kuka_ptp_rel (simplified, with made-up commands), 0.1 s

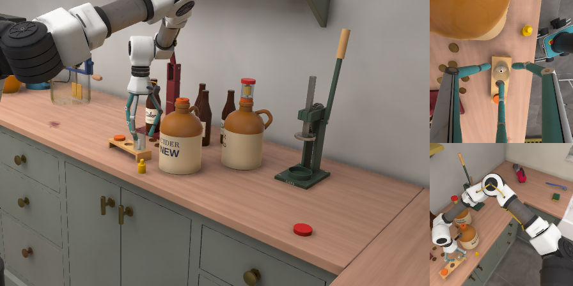R joints -61 147 35 88 -60 56 89, 563 -202 91, 0 0 -100, -57 82 0, 58, tips 0 -35 200, 30 18 199, -30 18 199. Torso joints 463. Camera -819 -858 598, 91 26 -33, 29 -95 7

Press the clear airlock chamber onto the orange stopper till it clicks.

GRIP(57.2)
